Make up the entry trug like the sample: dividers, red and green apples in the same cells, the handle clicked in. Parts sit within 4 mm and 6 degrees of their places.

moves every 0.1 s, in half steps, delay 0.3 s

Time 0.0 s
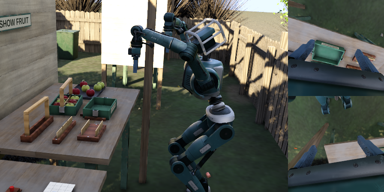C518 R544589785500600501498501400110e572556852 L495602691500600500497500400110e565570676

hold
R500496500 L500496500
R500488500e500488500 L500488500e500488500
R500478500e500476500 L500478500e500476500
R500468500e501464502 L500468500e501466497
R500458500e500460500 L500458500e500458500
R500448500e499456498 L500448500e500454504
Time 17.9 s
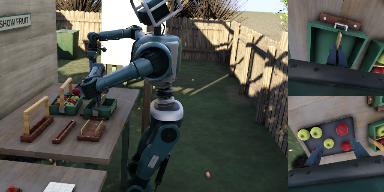C518 R421624773500600500489500401072e491563801 L443655681500600501401500511003e446606606

L500512500
L500512500
L500512500
L500512500
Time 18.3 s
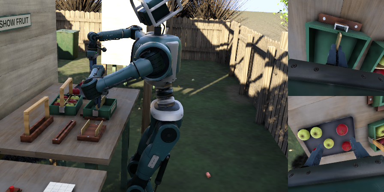C518 R421624773500600500489500401072e491563801 L443658681500600500401500511003e447607606

L500512500
L500512500
L500512500
L500510500
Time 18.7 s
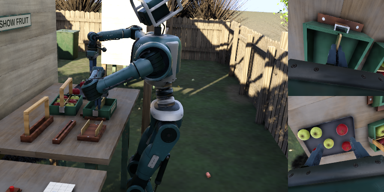C518 R421624773500600500489500401072e491563801 L443660681500600500401500511003e447609606

L500510500
L500510500
hold
L500500500
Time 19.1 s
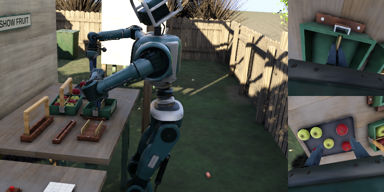C518 R421624773500600500489500401072e491563801 L443663681500600500401500511003e448610606

hold
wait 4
L500500500500500500513
hold
hold
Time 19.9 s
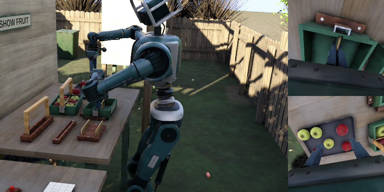C518 R421624773500600500489500401072e491563801 L443664681500600500401500511003e448610606

hold
hold
hold
L502478499500500500510
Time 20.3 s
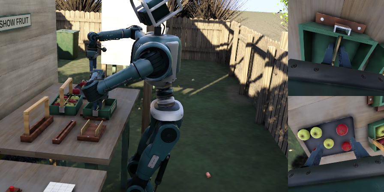C518 R421624773500600500489500401072e491563801 L443664681500600500401500511016e448610606

L502454499
L500428494
L497412486
L496406467e480442471
L494408446e483428451
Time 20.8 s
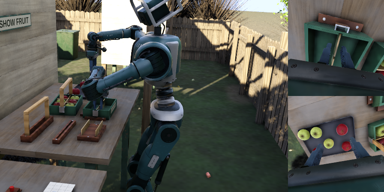C518 R421624773500600500489500401072e491563801 L443657680500600500401500511026e447608606

L490418425e492422426
L491434411e506428412
L490448403
L488458397
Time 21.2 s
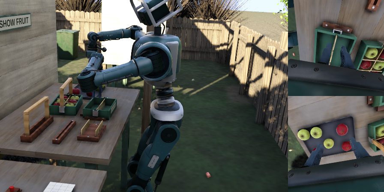C518 R421624773500600500489500401072e491563801 L442638672500600501401500511026e443597599

L488472391499502498500
L487486389
L488500387
L489514388498502501500
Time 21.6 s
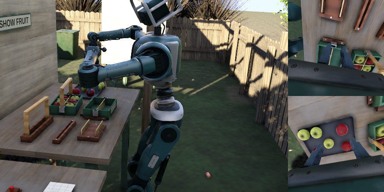C518 R421624773500600500489500401072e491563801 L440627651500600501401500511026e447586580

L489532395
L489550406
L491570428
L494580453
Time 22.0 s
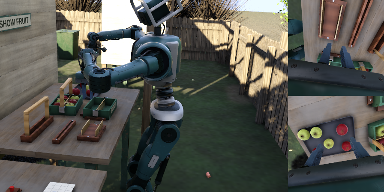C518 R421624773500600500489500401072e491563801 L438627630500600501401500512026e462584560

L498572477
L499554492
L499530498
hold
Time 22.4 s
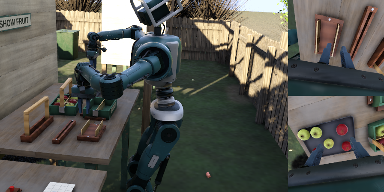C518 R421624773500600500489500401072e491563801 L436643614500600500401500513026e474587550

hold
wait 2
L500518500500498500500
L500538500500496500500
L500554500500496500500
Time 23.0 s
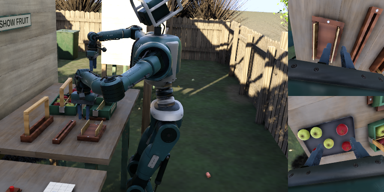C518 R421624773500600500489500401072e491563801 L436648613500600500401500513026e476590550

L502558499
L502550499
L500538500
L500520500
